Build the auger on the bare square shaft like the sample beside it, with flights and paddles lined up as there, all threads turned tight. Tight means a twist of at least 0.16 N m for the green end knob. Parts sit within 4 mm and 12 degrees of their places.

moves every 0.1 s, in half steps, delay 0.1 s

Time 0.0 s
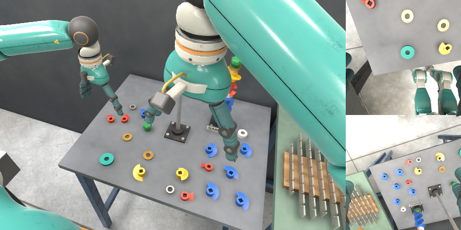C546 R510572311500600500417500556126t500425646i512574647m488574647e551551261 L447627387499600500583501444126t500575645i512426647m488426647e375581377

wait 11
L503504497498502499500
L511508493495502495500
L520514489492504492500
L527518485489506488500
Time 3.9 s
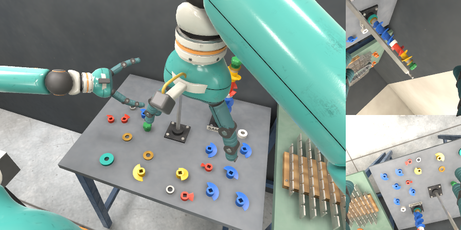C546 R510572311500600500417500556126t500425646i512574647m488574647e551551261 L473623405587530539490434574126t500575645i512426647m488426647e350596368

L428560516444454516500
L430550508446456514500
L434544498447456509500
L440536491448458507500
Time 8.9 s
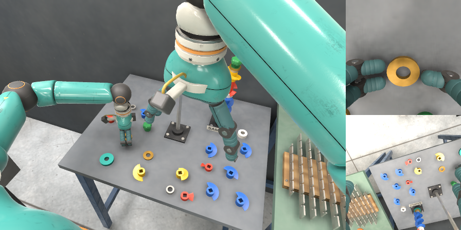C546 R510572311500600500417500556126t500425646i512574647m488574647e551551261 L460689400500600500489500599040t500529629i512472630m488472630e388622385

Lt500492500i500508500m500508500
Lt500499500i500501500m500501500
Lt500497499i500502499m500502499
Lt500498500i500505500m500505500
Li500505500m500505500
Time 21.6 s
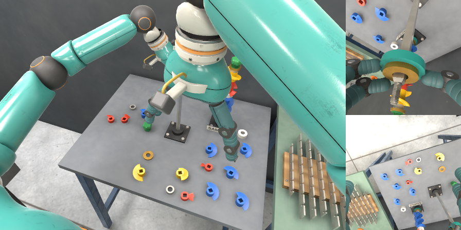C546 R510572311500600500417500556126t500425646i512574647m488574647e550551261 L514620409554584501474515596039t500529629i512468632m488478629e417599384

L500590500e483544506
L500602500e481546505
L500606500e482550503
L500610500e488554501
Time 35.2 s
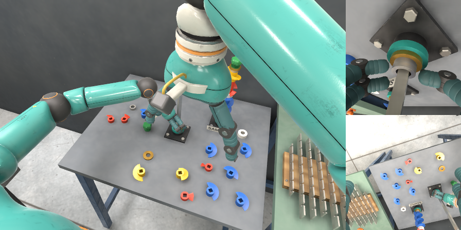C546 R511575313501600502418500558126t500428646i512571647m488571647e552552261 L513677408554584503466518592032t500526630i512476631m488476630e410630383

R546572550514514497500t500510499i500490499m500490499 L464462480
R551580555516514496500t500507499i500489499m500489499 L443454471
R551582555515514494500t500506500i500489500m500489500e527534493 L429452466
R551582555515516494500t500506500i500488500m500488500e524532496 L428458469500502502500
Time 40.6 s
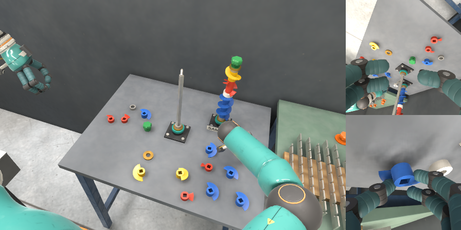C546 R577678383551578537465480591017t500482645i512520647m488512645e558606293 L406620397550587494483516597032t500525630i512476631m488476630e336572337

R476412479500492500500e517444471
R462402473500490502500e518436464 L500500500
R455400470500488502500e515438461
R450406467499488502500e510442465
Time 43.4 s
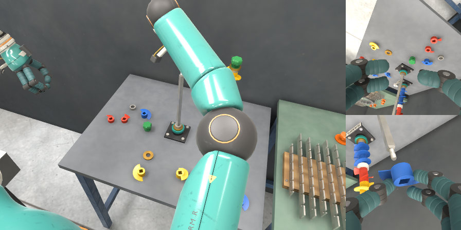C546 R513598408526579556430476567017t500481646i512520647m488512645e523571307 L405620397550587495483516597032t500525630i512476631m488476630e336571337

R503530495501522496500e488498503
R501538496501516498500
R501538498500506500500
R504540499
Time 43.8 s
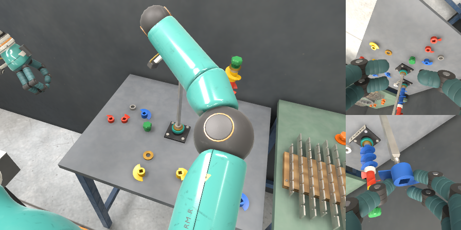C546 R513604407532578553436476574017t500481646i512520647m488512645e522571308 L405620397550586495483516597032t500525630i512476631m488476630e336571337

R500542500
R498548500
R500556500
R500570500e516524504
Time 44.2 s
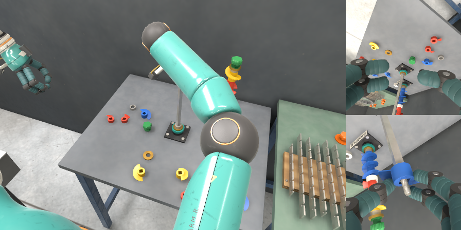C546 R513614407533578553437477574017t500481646i512520647m488512645e525575309 L405620397550587495483516597032t500525630i512476631m488476630e336571337

R500588500e514528507
R500598500
R500600500
R500602500
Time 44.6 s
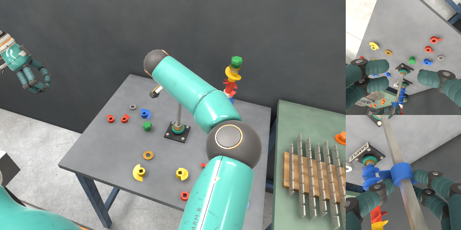C546 R513633407533578553437477574017t500481646i512520647m488512645e528581310 L405620397550587495483516597032t500525630i512476631m488476630e336571337

R500602500
R500600500e501546512
R500600500e497544511
R500588500
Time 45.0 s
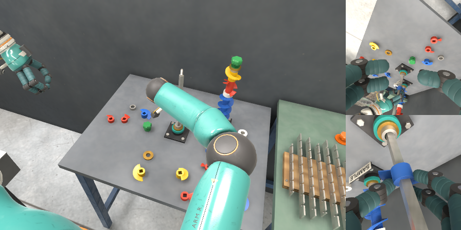C546 R513655407533578553436477574017t500481646i512520647m488512645e530592312 L405620397550587495483516597032t500525630i512476631m488476630e336572337

R500574500
R500554500
R500534500t500505498i500492497
R500516500t500502499i500497499
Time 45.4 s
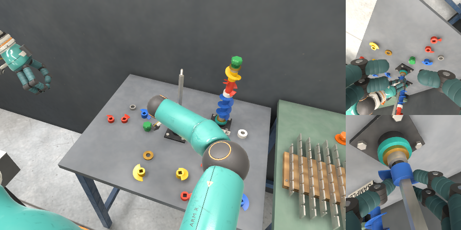C546 R513669407532578553436477574017t500481646i512520647m488512645e529601314 L405620397550587494483516597032t500525630i512476631m488476630e336571337

Rt500499500i500501500m500501500
Rt500498500i500502500m500502500
Rt500496500i500503500m500504500
Rt500495500i500504500m500505500
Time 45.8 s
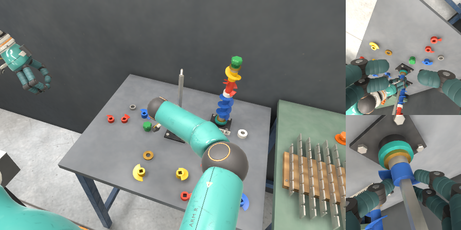C546 R513670407532578553436477574021t500480646i512522647m488513645e529602314 L405620397550587495483516597032t500525630i512476631m488476630e336571337

Rt500494500i500504500m500509501
Rt500495500i500501500m500508501
Rt500496500m500506501
Rt500497500
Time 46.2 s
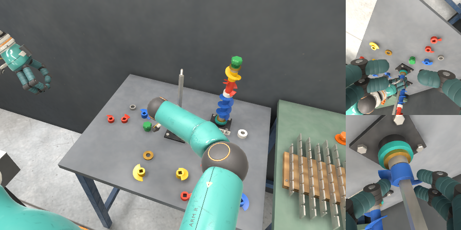C546 R513670407532578553436477574032t500474645i512525647m488521646e529602314 L405620397550587495483516597032t500525630i512476631m488476630e336571337

Rm500502501
Rt500499500
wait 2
R495492497t500501500
R490480492
R478468487
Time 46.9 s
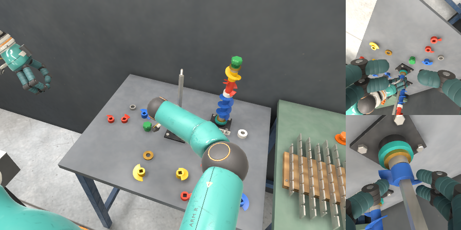C546 R513670407532578553436477574034t500473645i512525647m488524647e529602314 L405620397550587495483516597032t500525630i512476631m488476630e336571337

R466462480t500501500
R448456468e489458499
R438452458498502500500t500499500i500499500
R444462459498506500500t500503499i500496499m500497499
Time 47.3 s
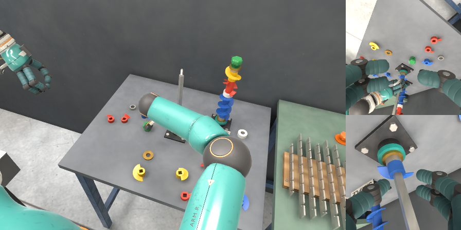C546 R506662402532578553436476573033t500474645i512525647m488524647e528595313 L405620397550587494483516597032t500525630i512476631m488476630e336571337

R460474463498514500500t500502500i500499500m500499500
R476482455498530500500t500503499i500497499m500498499
R488482443498544500500t500500501i500501500m500501500
R500484436496552501500e474482504
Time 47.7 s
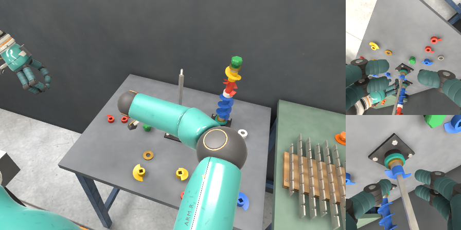C546 R496655393538579548446477581029t500476645i512523647m488523646e524589314 L405620397550587495483516597032t500525630i512476631m488476630e336571337

R508484434496556501500e480482501
R516488432496558501500e487486499
R520492433496558501500
R527492437497556503500
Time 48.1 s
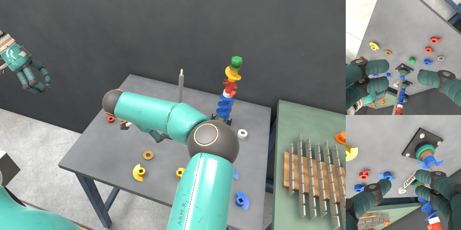C546 R498652378553580528482478596031t500475646i512523646m488523646e520586314 L405620397550587494483516597032t500525630i512476631m488476630e336572337

R532494438497556503500
R539498441499556502500e519496493
R541500444499556502500e517480487
R546502447499556502500e517474485
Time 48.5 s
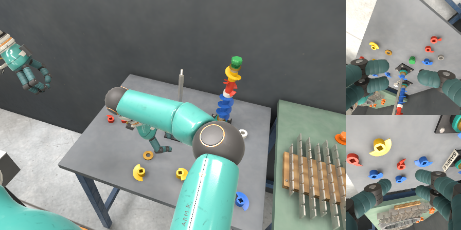C546 R504651364558582504523479595031t500475646i512523646m488523646e523585313 L405620397550586495483516597032t500525630i512476631m488476630e336572337

R549506450499558502500e524478481
R554508453499558504500e535492483
R558510458501556504500e545502480
R562514461500556502500
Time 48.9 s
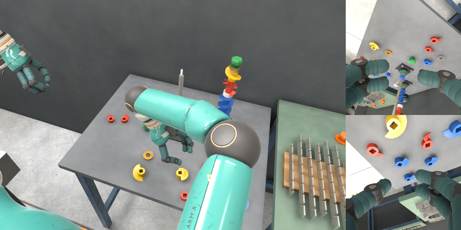C546 R514652352552583480561481577031t500475646i512523646m488523646e529581309 L405620397550586495483516597032t500525630i512476631m488476630e336572337

R563516463499556502500
R564518467500556502500
R564520469500556502500
R565522471503556503500
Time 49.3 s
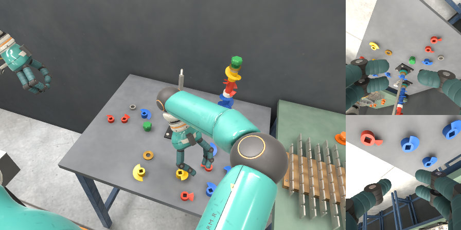C546 R527655344538584461587482546031t500475646i512523646m488523646e540584304 L405620397550586495483516597032t500525630i512476631m488476630e336572337

R565524471503554503500e547512467
R565526471502554501500
R562526470502556501500
R560528468502554501500
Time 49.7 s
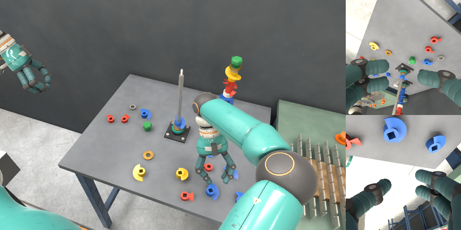C546 R541660337518585451598483506031t500475646i512523646m488523646e550587297 L405620397550586495483516597032t500525630i512476631m488476630e336572337

R556526467502550501500
R540520471502540500500
R526514479500526500500
R510508489500512500500
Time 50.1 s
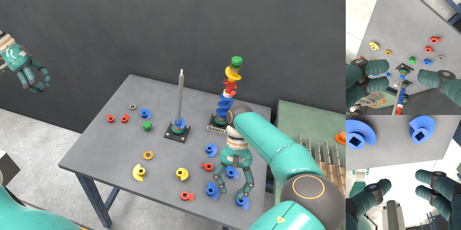C546 R551666330499586450594484470031t500475646i512523646m488523646e559592289 L406620397550587495483516597032t500525630i512476631m488476630e336572337

R503502497
R500500500500500500500
hold
B501500500
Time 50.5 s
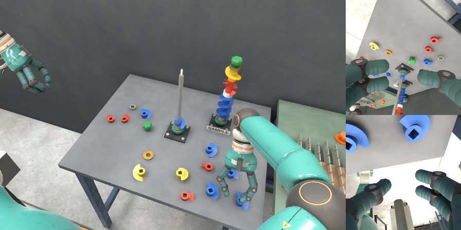C546 R553667328496586450592484464031t500475646i512523646m488523646e561592287 L405620397550587495483516597032t500525630i512476631m488476630e336572337

B509503500
B522509500
B536514500
B546518500
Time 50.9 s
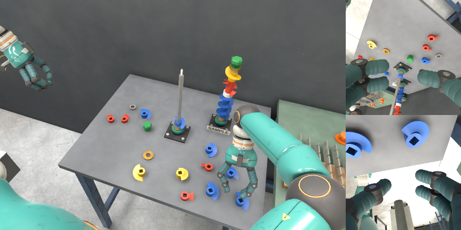C546 R554667333496587450592484465031t500475646i512523646m488523646e562592291 L407619402550587495483516597032t500525630i512476631m488476630e337572341

B549519501
B545517501
B535513500
B519507500
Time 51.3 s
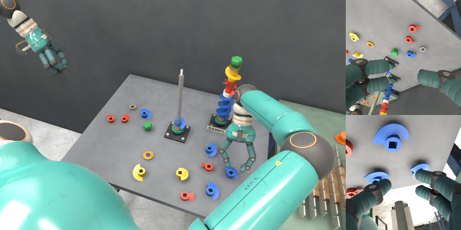C546 R559667356496586450592484465031t500475646i512523646m488523646e566592312 L411620424550587494482516597032t500525630i512476631m488476630e342572361

hold
hold
hold
hold
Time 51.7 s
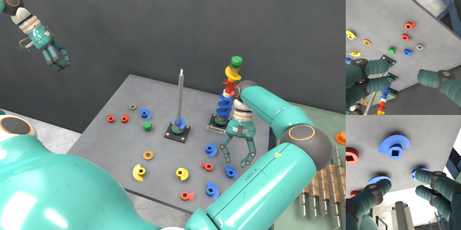C546 R559667358496586450592484465031t500475646i512523646m488523646e567592318 L412620426550587495483516597032t500525630i512476631m488476630e343572367

hold
hold
hold
hold
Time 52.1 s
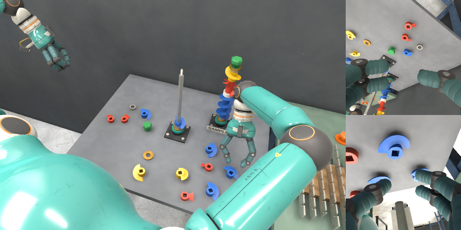C546 R559667358496586450592484465031t500475646i512523646m488523646e567592317 L412620427550587495482516597032t500525630i512476631m488476630e343572366

hold
R497516497500498500500
R494532491500496500500
R496536491500496500500
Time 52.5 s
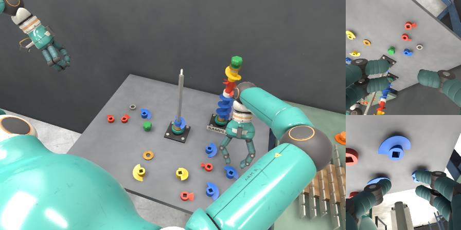C546 R559669357497586450593484466031t500475646i512523646m488523646e568593317 L412620427550587495482516597032t500525630i512476631m488476630e343572366

R497532495
R498520499502498500500
hold
hold
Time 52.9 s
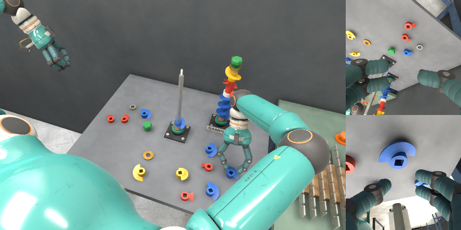C546 R558675357498587450593484468031t500475646i512523646m488523646e568596318 L412620427550587495482516597032t500525630i512476631m488476630e343572366

hold
R500512500
R500526500
R500534500
R502532500
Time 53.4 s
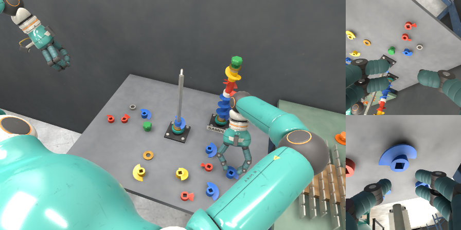C546 R558677357498587450593484468031t500475646i512523646m488523646e568597318 L412620427550587495482516597032t500525630i512476631m488476630e343572366

R500526500
R500518500
R500510500
hold
